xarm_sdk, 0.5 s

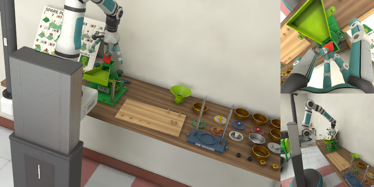R 499 1 253, 5 8 -100, 100 0 5, 2, tips 0 -7 146, 90 -29 145, 6 8 146, -6 8 148, -91 -30 145. Base. Camera -1106 -655 1119, 82 22 -53, 34 -93 13
arm.set_servo_cartesian([498.9, 0.8, 253.0, 177.1, -4.6, 90.4])
arm.set_gripper_position(9)
arm.move_thumb(0.0, -7.0, 145.7)
arm.move_index(89.6, -29.2, 145.1)
arm.move_middle(5.5, 7.7, 146.4)
arm.move_ring(-6.2, 7.9, 148.2)
arm.move_little(-90.9, -29.8, 144.7)
base.move(0.0, 0.0, 0.0)

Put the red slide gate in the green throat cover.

arm.set_servo_cartesian([500.2, 3.2, 246.7, 177.1, -4.9, 90.4])
arm.set_gripper_position(0)
arm.move_thumb(0.0, 4.8, 138.5)
arm.move_index(89.4, -29.3, 145.2)
arm.move_middle(-4.5, -5.3, 135.4)
arm.move_ring(0.9, -0.3, 142.2)
arm.move_little(-90.6, -29.8, 144.9)
base.move(-0.1, -0.2, 0.0)
